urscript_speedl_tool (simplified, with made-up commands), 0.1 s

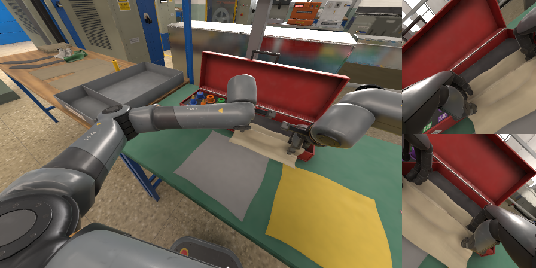R 328 387 305, -1 100 0, 51 0 86, 5, tips 17 33 125, 24 54 126, 6 54 125, -13 41 62. L 172 370 403, 0 100 -1, -50 -1 -87, 22, tips 19 -34 124, 26 -72 125, 6 -72 124, -13 -40 67. Base. Head 14 46. Camera 419, 0 72 70, 100 0 0

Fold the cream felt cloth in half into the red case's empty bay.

right: speedl(in_tool([0.000, 0.000, 0.000, 0.00, 0.00, 0.00]), a=5)
right: rq_move(255)
right: set_thumb([0.000, 0.000, 0.000])
right: set_index([0.000, 0.000, 0.000])
right: set_middle([0.000, 0.000, 0.000])
right: set_ring([0.000, 0.000, 0.000])
left: speedl(in_tool([0.000, 0.000, 0.010, 0.00, 0.00, 0.00]), a=5)
left: rq_move(206)
left: set_thumb([0.000, 0.000, 0.000])
left: set_index([0.000, 0.000, 0.000])
left: set_middle([0.000, 0.000, 0.000])
left: set_ring([0.000, 0.000, 0.000])
set_base([0.000, 0.000, 0.00])
set_head([0.00, 0.00])
